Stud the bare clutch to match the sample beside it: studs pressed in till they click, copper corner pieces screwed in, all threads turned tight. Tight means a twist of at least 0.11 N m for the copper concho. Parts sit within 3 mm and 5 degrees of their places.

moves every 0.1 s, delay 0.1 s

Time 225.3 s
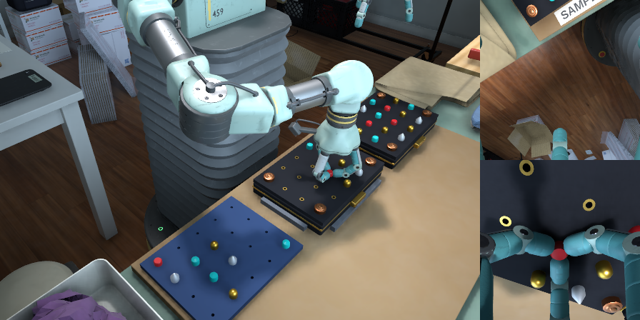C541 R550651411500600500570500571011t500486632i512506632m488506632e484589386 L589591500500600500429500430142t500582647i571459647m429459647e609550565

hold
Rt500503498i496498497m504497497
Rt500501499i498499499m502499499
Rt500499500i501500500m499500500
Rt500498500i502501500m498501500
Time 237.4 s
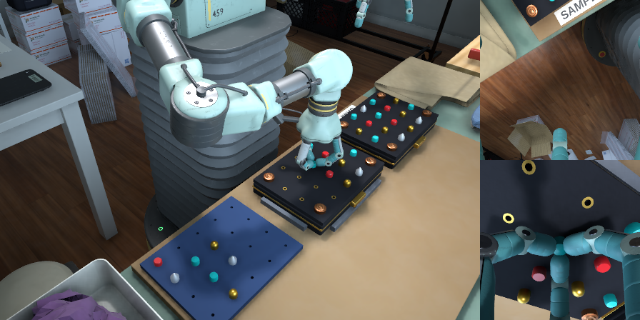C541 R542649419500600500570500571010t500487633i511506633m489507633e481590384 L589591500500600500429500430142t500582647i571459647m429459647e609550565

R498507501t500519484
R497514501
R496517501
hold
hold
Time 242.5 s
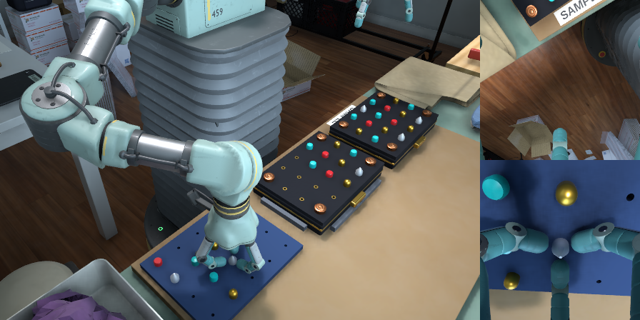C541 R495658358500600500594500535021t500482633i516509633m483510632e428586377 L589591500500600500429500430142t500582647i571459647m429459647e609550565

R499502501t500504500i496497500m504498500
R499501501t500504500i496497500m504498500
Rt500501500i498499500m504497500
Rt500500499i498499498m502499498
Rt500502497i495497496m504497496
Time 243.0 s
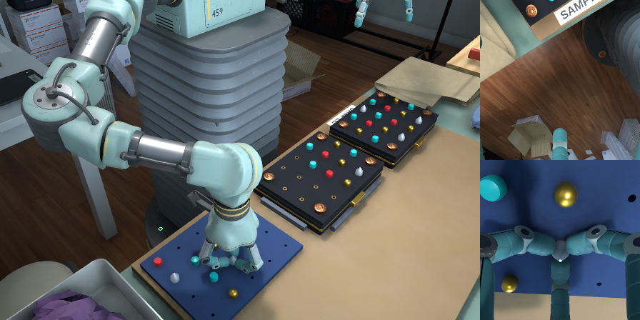C541 R495659358500600500594500535013t500486633i513507633m487507633e428586377 L589591500500600500429500430142t500582647i571459647m429459647e609550565

Rt500504497i493496495m506496495
hold
hold
R499498501i495497497m505498497
R499495501t500503499i496498498m504498498
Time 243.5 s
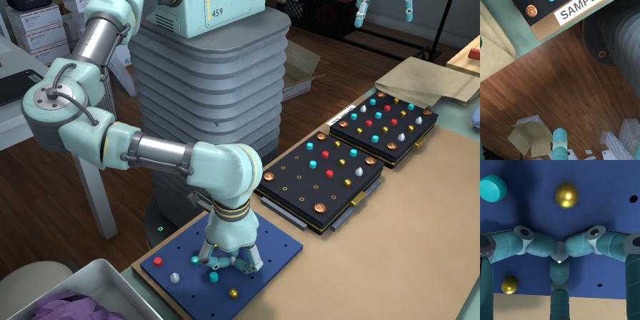C541 R495659358500600500594500535011t500486631i512506631m488507631e428586377 L589591500500600500429500430142t500582647i571459647m429459647e609550565

R499490501t500502499i497498498
R499484501m503498498
R500475501t500501499i498499499m502499499
R502467505
R509462517500497500500
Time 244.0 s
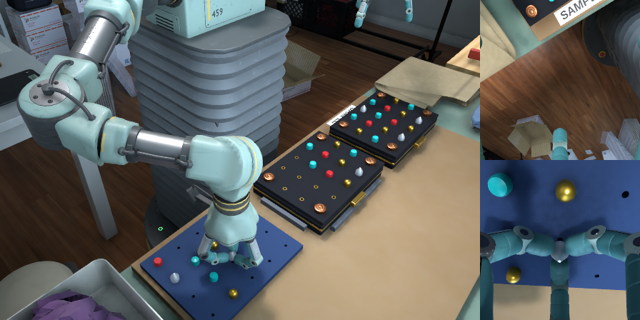C541 R495653359500600500594500535012t500486632i512507632m487507632e427583376 L589591500500600500429500430142t500582647i571459647m429459647e609550565

R516462532500495500500
R524472548500492500500
R529483558500492500500
R532493564500491500500
R533497565500491500500
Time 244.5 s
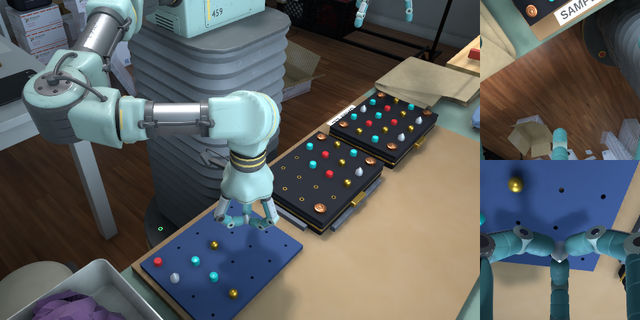C541 R505643375500600500590500543012t500486632i512507632m487507632e434581375 L589591500500600500429500430142t500582647i571459647m429459647e609550565

R534498566500491500500
R534498566500491500500
R534498566501491500500
R533499565501491500500
R531499562501491500500
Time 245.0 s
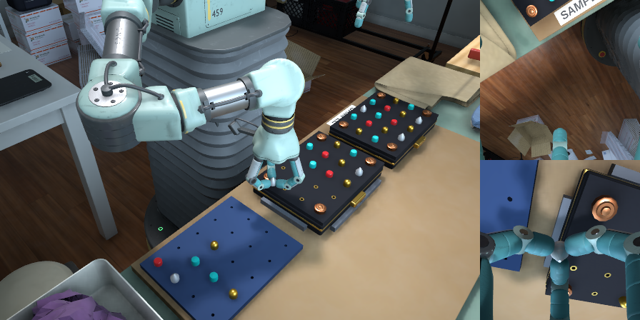C541 R519643400500600500584500554012t500486632i512507632m487507632e454585375 L589591500500600500429500430142t500582647i571459647m429459647e609550565

R528499557500491499500
R525499551500491499500e549504514
R522500545500491499500
R518501538500491500500
R515501531501491500500
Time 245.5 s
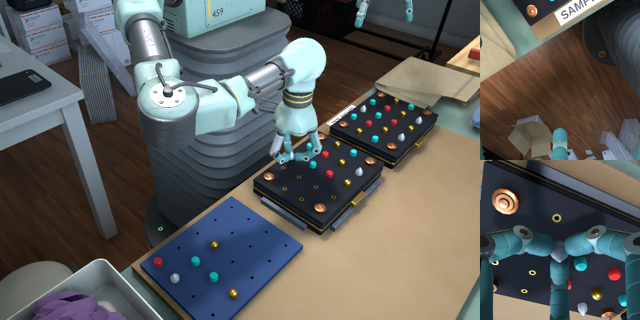C541 R530643420500600500577500564012t500486632i512507632m487507632e472587380 L589591500500600500429500430142t500582647i571459647m429459647e609550565

R511502524501491500500
R508502518501492500500
R504502511500494500500
hold
hold
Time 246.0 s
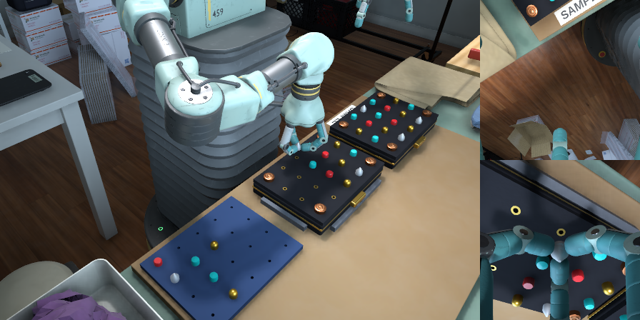C541 R534644427500600500570500571012t500486632i512507632m487507632e479588383 L589591500500600500429500430142t500582647i571459647m429459647e609550565

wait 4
R498499500
hold
R498499499
hold
hold
hold
R499506501t500502499i497498498m503498498
R499513501t500504498i495496496m506497496
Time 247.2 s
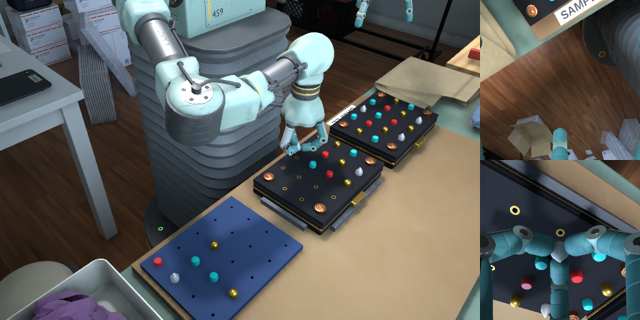C541 R534644427500600500570500571012t500486632i512507632m487507632e479588383 L589591500500600500429500430142t500582647i571459647m429459647e609550565

R499517501m506496496
R499515500t500505498i494496496
R499512500
R499508500
R499505500
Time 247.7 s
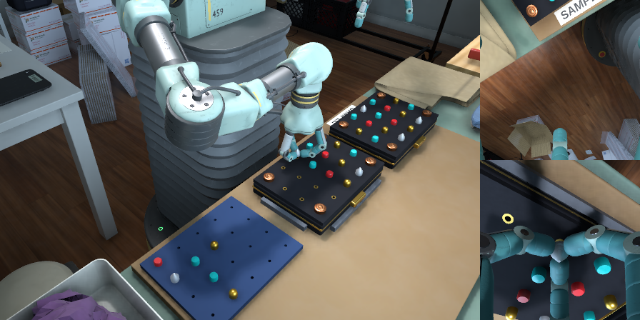C541 R534650427500600500570500571011t500486632i512506631m488507631e478592384 L589591500500600500429500430142t500582647i571459647m429459647e609550565

hold
hold
hold
Rt500502499i497498499m503498499
Rt500500501i499500500m501500500
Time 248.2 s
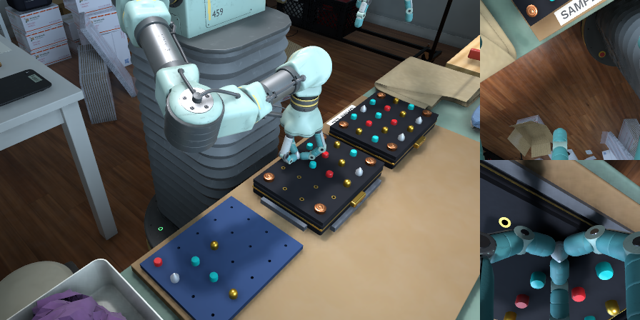C541 R534651427500600500570500571011t500486632i512506632m488507632e478593384 L589591500500600500429500430142t500582647i571459647m429459647e609550565

Rt500498500i501501500m499501500
Rt500497500i502501500m498501500
hold
hold
hold
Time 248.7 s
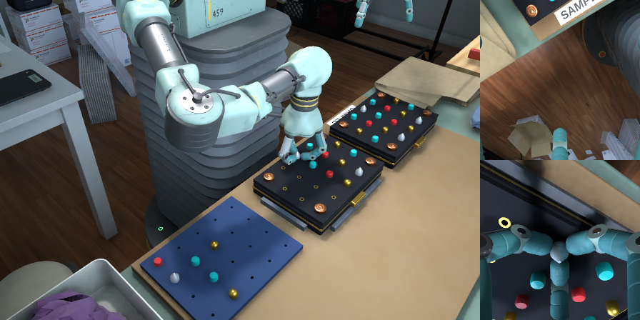C541 R534651427500600500570500571016t500483632i514507632m486508632e478593384 L589591500500600500429500430142t500582647i571459647m429459647e609550565

hold
R499497500
R499493500t500499500
R499491500t500505501i496499501m504498501
hold
Ri496498500
Rt500500499i499500500m501500500
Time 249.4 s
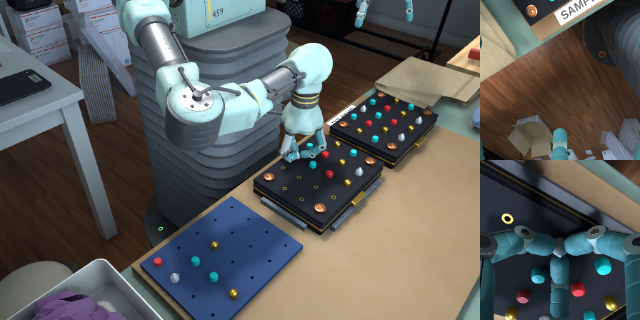C541 R534649427500600500570500571010t500487633i511507633m488507633e479591384 L589591500500600500429500430142t500582647i571459647m429459647e609550565

Rt500503497i495497496m505497496
hold
R498500500t500505498i494497496m506497496
R498502501i494496496m506496496
R497507501t500506497i493496495m507496495
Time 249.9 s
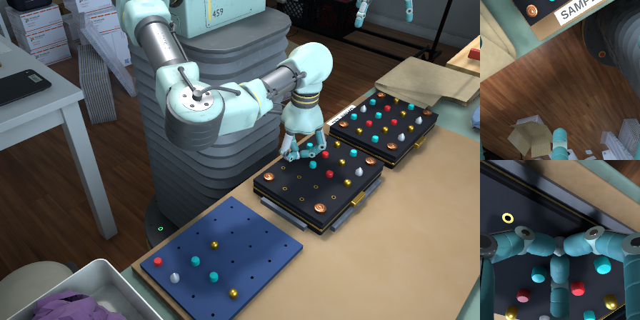C541 R534649427500600500570500571010t500487633i511507633m489507633e479591384 L589591500500600500429500430142t500582647i571459647m429459647e609550565

R497514501i492495495m508495495
R496517501
Rt500507496i491495494m510495494
hold
Rt500509496i490494494m511494494
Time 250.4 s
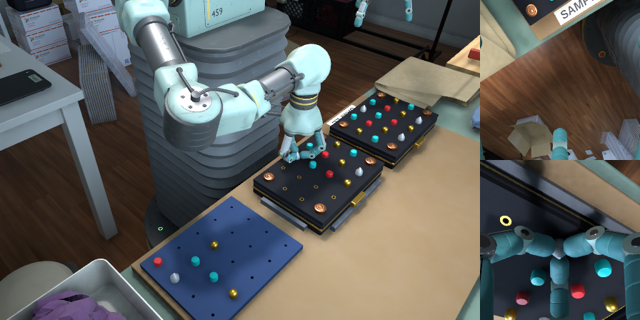C541 R534650427501600500570499571011t500487631i511506631m488507631e478592384 L589591500500600500429500430142t500582647i571459647m429459647e609550565

Ri489494494m512493493
hold
Rt500510496i488493493m513493493
R497508501t500505498i493496497m507496497
R498499500t500499500i499500500m501500500
R497490498t500498500i501501500m499501500
R494480494t500497500i503502500m498502500
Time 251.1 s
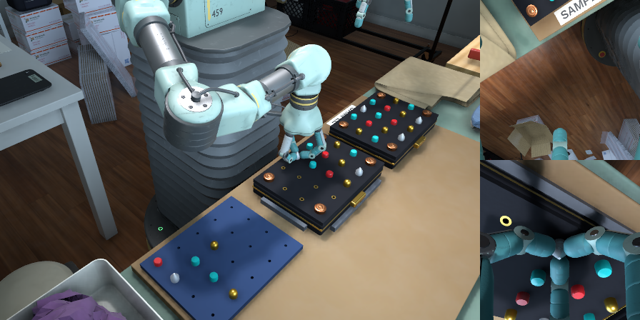C541 R534650427500600500570500571011t500486631i511507631m488507631e478592384 L589591500500600500429500430142t500582647i571459647m429459647e609550565

R486476483t500496500i504502500m496502500
R473480469t500496500i504502500
R463488456t500497501i504502501m497502501
R457494447t500498501m498501501
R455497444t500498501i502501501m498501501
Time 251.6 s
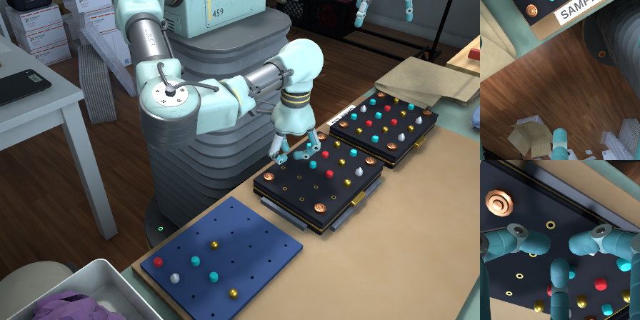C541 R524644415500600500570500571022t500481632i516510632m484510632e465586377 L589591500500600500429500430142t500582647i571459647m429459647e609550565

R454498444
R454499444
R454499444
R454499444
R454499444
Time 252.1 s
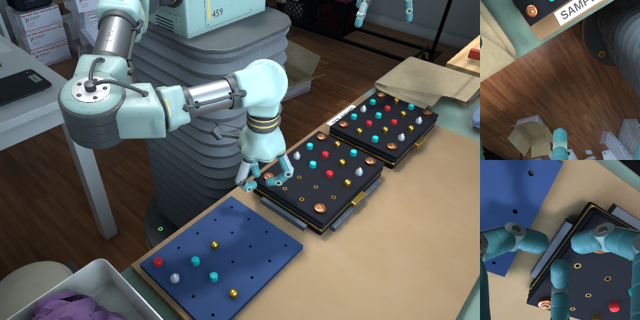C541 R506644393500600501570500571024t500480632i517510632m483510632e438582374 L589591500500600500429500430142t500582647i571459647m429459647e609550565

R454499444
R454499444
R454498444
R454498444
R455499446
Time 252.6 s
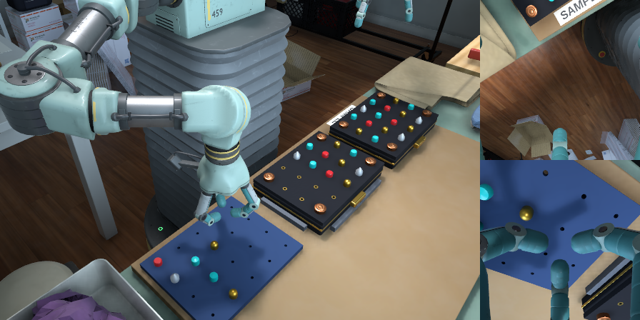C541 R488644372500600501570499571024t500480632i517510632m482510632e418576377 L589591500500600500429500430142t500582647i571459647m429459647e609550565

R458500449
R462502455
R467505461
R473510468
R479514475
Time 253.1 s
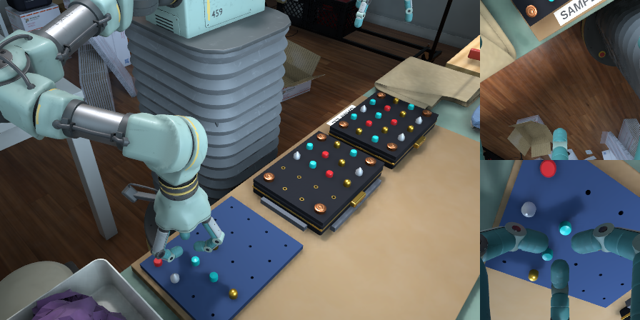C541 R473646354500600501570499571024t500480632i517510632m482510632e408574380 L589591500500600500429500430142t500582647i571459647m429459647e609550565

R485515482
R490515488e501502500
R493511493
hold
hold
